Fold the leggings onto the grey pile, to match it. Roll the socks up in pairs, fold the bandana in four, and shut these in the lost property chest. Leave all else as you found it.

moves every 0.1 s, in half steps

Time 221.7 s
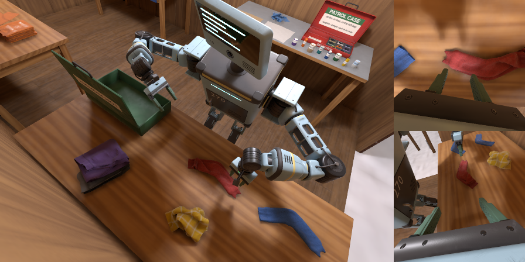C554 R481676416563564456441503420090e436653515 L569710335500600500436500577053e646659331

L530524468500518500503
L519516480
L507506493499504499500
L500500500
hold
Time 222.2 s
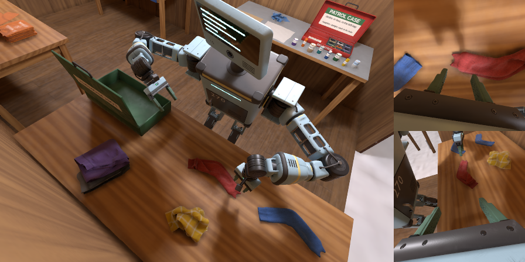C554 R481676416563564456441503420090e436653515 L573714330500600500443500582056e650660333

hold
hold
L501522496503498503500e509500503
L504544490506496505500
L505552489506496505500
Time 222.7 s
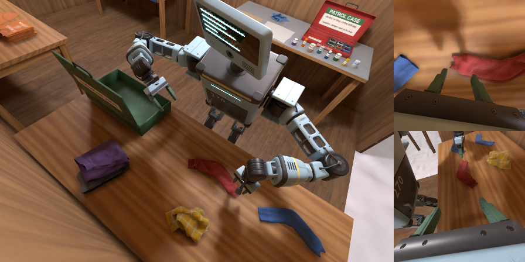C554 R481676416563564456441503419090e436653515 L573720329498600503441497581056e651660334

L504548490506496505503
L503540494507496504500
L501534496507496504500
L500528497504498504500
L500524500
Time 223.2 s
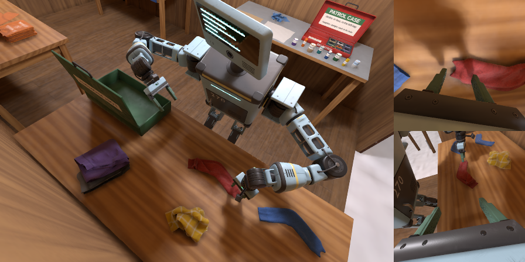C554 R481676416563564456441503419090e436653515 L574729328494600508440490579059e652664335

L501520501
L500520500
L500516500
L500510500
L500504500
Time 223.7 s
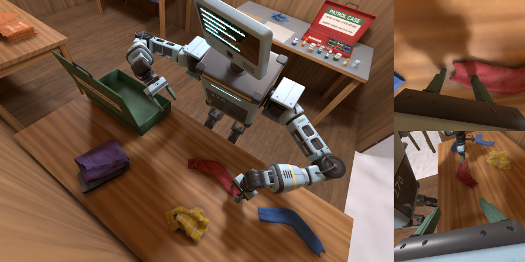C554 R481676416563564456441503420090e436653515 L574733328494600507440491579059e652666335

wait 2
L500502500
hold
L500504500
L499504501
L499504501
